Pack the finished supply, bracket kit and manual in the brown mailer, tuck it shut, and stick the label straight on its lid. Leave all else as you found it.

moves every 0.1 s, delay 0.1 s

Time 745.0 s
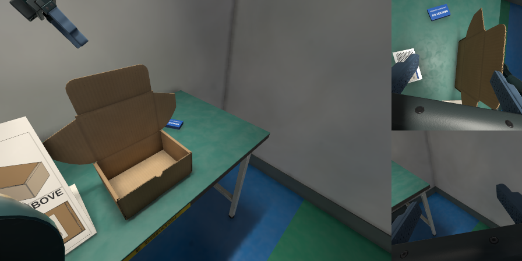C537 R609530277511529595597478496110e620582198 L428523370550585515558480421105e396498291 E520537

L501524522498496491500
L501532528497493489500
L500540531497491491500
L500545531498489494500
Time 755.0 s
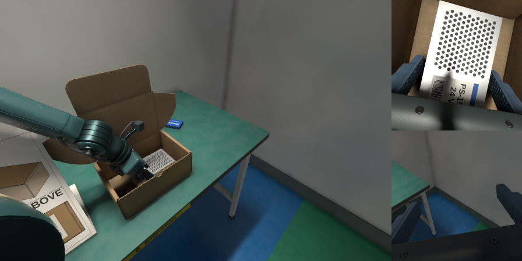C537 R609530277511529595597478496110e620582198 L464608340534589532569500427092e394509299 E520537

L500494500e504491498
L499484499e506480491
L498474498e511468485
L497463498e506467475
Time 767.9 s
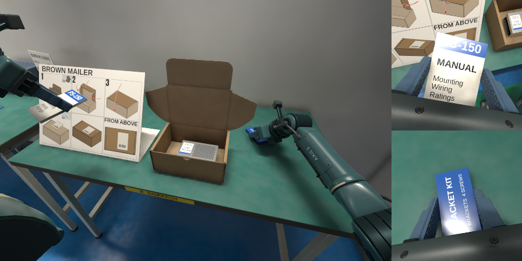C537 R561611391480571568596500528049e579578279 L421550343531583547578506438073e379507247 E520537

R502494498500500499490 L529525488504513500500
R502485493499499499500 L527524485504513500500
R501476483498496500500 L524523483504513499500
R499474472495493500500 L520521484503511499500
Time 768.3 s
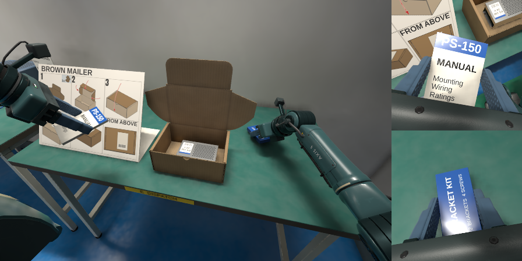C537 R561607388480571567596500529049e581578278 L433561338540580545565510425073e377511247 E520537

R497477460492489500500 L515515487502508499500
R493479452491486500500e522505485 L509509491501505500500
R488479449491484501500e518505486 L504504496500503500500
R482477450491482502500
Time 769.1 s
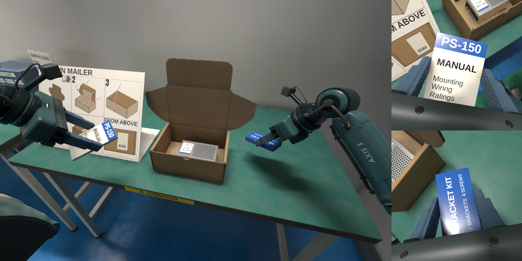C537 R546586351454581536573511568049e595579270 L439567333546579542556511418073e376514246 E520537

R447481488501481504500
R445485497503482504500e472496519
R444491505505482504500
R445496512506483504500
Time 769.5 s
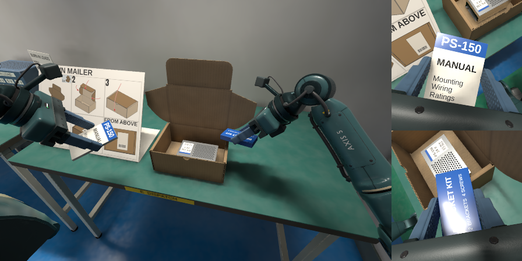C537 R526580348443578526554512583049e587577275 L439567333546579542556511418073e376514246 E520537

R447501517507484503500 L500500500
R450504520508485503500
R457506520507487503500
R466507517506489502500
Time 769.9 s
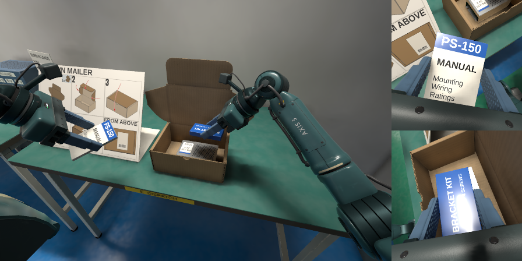C537 R504580355434573518532505595049e573572283 L439567333546579542556511418073e376514246 E520537

R478506512505493501500
R488503507503496500500
R496502504
hold
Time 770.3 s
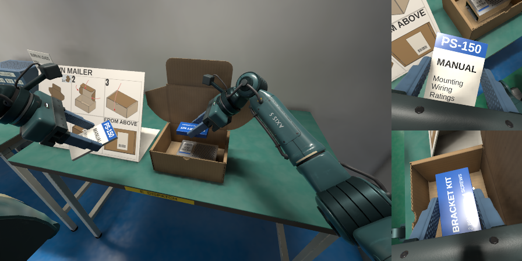C537 R495582360431571515522500598049e563568287 L439567333546579542556511418073e376514246 E520537

R500500500
hold
R500501500
R500506500
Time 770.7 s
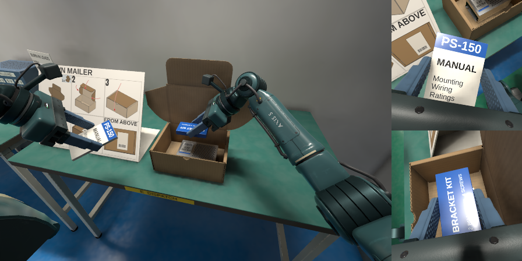C537 R495582360431571516522500598049e563568287 L439567333546579542556511418073e376514246 E520537

R500513499
R500524499e498515494
R499532498
R498532498
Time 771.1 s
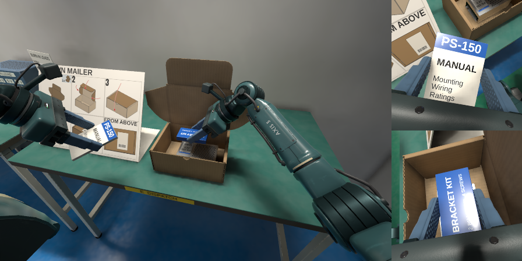C537 R495592359431571515522500598049e562573285 L439567333546579542556511418073e376514246 E520537

R499527499
R500518500
R500511500500500500515
hold
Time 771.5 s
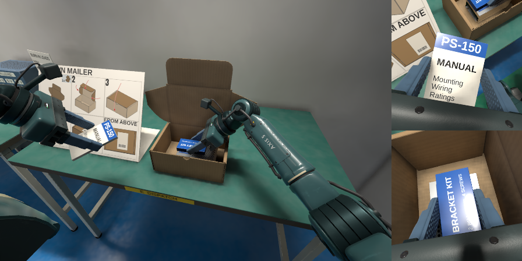C537 R494599359431571516522500598049e562576283 L439567333546579542556511418073e376514246 E520537

R500504499
hold
hold
R501502499 L501500500
R502498499 L504501501500501501500
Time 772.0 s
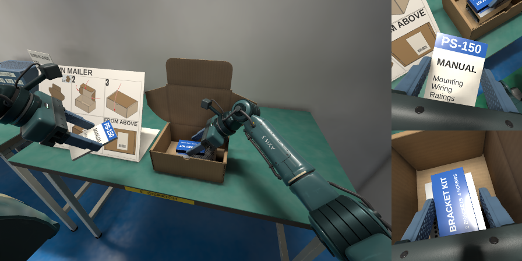C537 R494599359431570516522500597063e562576283 L439567333546579542556511418073e376514246 E520537

R503486499 L513504503500505502500
R506473499501500500466 L523506506500509502500
R512465497 L533508509500512503500
R518463495 L539510511500514504500
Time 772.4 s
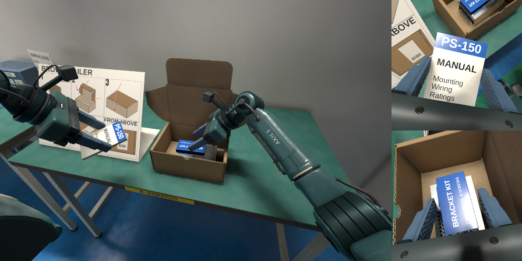C537 R497590358431571516522500597051e565574284 L448569335547580536546513412073e375516258 E520537

R523469493500500501500 L537510511499513504500
R525478492e516499497 L532508510499511503500
R527482492e515501496 L529507509499510503500
R525485493500500501500 L524506509499508502500
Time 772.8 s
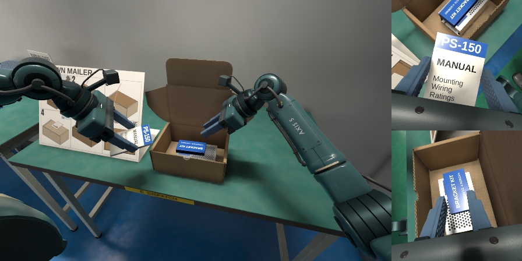C537 R506580355431570516523500597030e571572284 L461573339548583528530514406073e374528275 E520537

R523489494 L519506509499506501500
R522490494500499501500 L518504508499507502500
R522490494500499501500 L519504507499507503500
R529489494 L524506510498509503500
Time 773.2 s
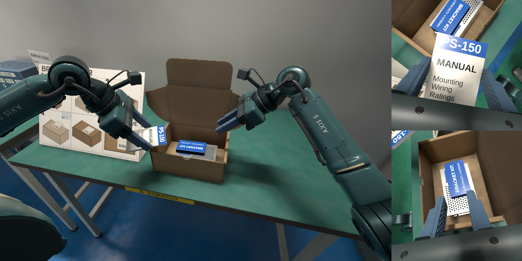C537 R518575352430569516522500597030e579572281 L470575343548585520518512402073e385559296 E520537

R541487492500500502500 L533509514497512503500
R551486492 L539510518496514504500
R554487493500500502500 L540509520496515504500
R554487493e522494490 L538508521496515504500
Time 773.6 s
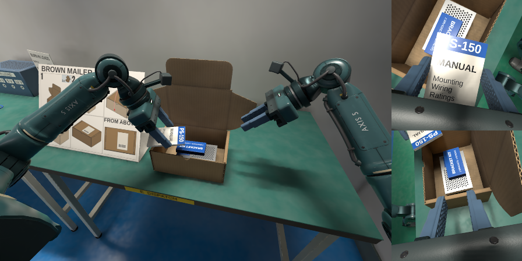C537 R538569349428567517523500597030e590570277 L486579350546589505498507400073e405568312 E520537

R553488493500500502500 L536508521496514503500
R554488494 L530507518496512502500
R554488494500499501500 L522505513497509502500
R552488494501500501500e525480489 L513503508499505501500
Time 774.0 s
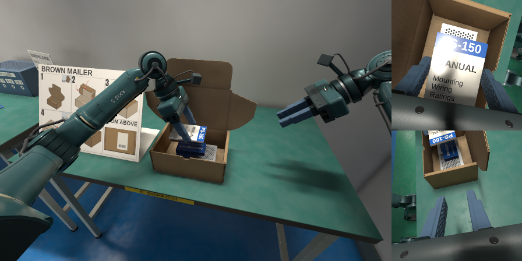C537 R561564347427566517522500598030e599566273 L499582358542590492479500402073e422568322 E520537

R549489494501500502500e525478488 L506502504
R541491495e519479490
R528494496 L500500501500500500500
R515497498 L499500500
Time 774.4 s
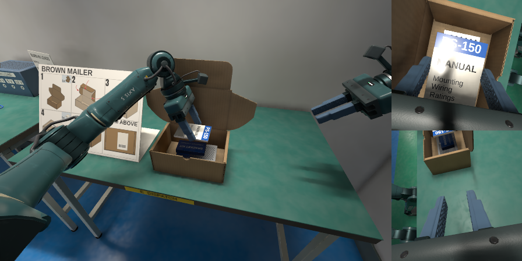C537 R578560345425564517522500598030e608558269 L500583359542590491478500402073e424568323 E520537

hold
R501500500
hold
hold
L500506500
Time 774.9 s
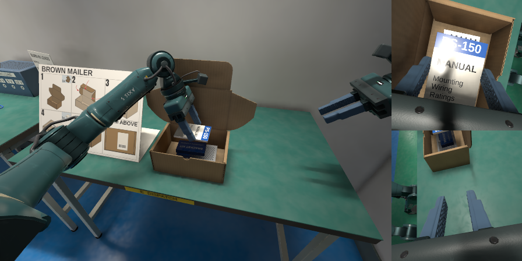C537 R580560344425565517522500598030e608557269 L500583359542590491478500403073e424568323 E520537

L500513500
L500522500
L501528500
L501526500
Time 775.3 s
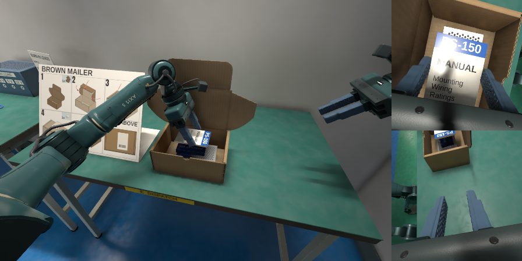C537 R580560344426565517522500598030e608557269 L500591359542590491478500403073e423571321 E520537

L500519500500500500515
L499511500
L500506499
hold
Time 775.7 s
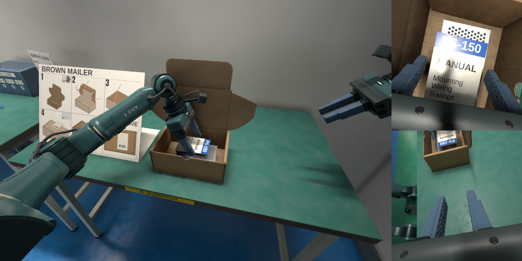C537 R580560344426565517522500598030e608557269 L500597359542590491478500402088e422573320 E520537

hold
L503498499
L508495498
L517493496
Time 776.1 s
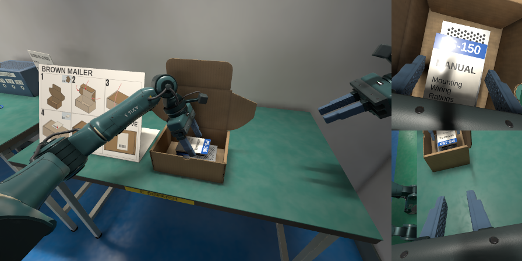C537 R580560344426565517522500598030e608557269 L502596358542590491478500402088e423573320 E520537

L525494494
L532498492
L535501492
L533501493
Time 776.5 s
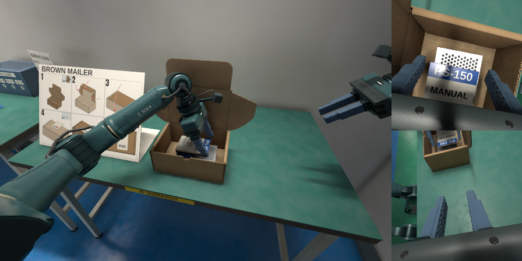C537 R580560344426565517522500598030e608557269 L513595355541590490478500403088e430573322 E520537

L529501494
L526501493
L526500493
L531501491
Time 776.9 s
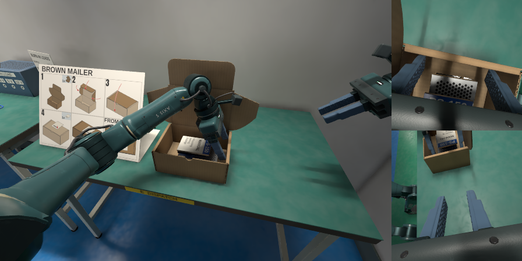C537 R580560344426565517522500598030e608557269 L526595352541591491478500402088e442573324 E520537

R500500500 L534500490
L536499488
L536500489
L535500489
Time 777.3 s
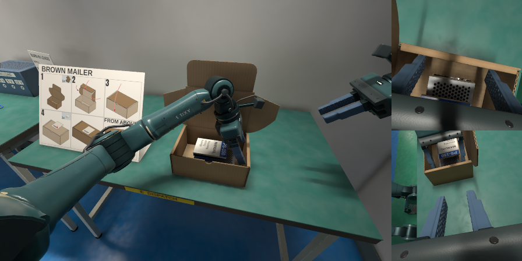C537 R580560345426565517522500598030e608557269 L539595348541591490478500403088e450572325 E520537

L533500490e528499497
L528500491e525500496
R500500502 L522499493
R500500508 L512495496
